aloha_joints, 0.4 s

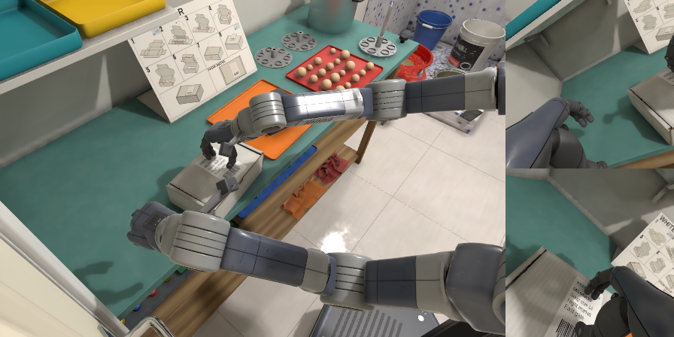R joints -4 62 -59 56 18 -72 56, 647 41 916, 4 0 -100, 100 -4 4, 43, tips 15 19 124, 24 77 125, 6 77 125, -10 40 66, -22 39 59. L joints -2 38 30 91 8 -87 -24, 589 294 972, 14 -14 -98, -99 0 -14, 62, tips 15 -8 125, 24 -85 126, 6 -86 126, -10 -41 66, -21 -39 60. Torso joints 604. Base. Camera 288 479 1544, 33 -56 -76, -85 -53 2
[-0.036, 0.664, 0.524, 1.595, 0.145, -1.522, -0.423, 0.65, 0.015, -0.008, 0.125, 0.024, -0.085, 0.126, 0.006, -0.086, 0.126, -0.010, -0.041, 0.066, -0.021, -0.039, 0.060, -0.075, 1.083, -1.033, 0.971, 0.315, -1.261, 0.970, 0.45, 0.015, 0.019, 0.124, 0.024, 0.077, 0.125, 0.006, 0.077, 0.125, -0.010, 0.040, 0.066, -0.022, 0.039, 0.059, 0.604, 0.000, 0.000, 0.000]

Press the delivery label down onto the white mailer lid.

[-0.036, 0.665, 0.523, 1.591, 0.144, -1.520, -0.423, 0.65, 0.015, -0.008, 0.125, 0.024, -0.085, 0.126, 0.006, -0.085, 0.126, -0.010, -0.041, 0.066, -0.021, -0.039, 0.059, -0.042, 1.050, -1.036, 0.987, 0.303, -1.236, 0.957, 0.46, 0.015, 0.017, 0.125, 0.024, 0.076, 0.125, 0.006, 0.076, 0.125, -0.010, 0.041, 0.066, -0.021, 0.039, 0.060, 0.604, 0.000, 0.000, 0.000]
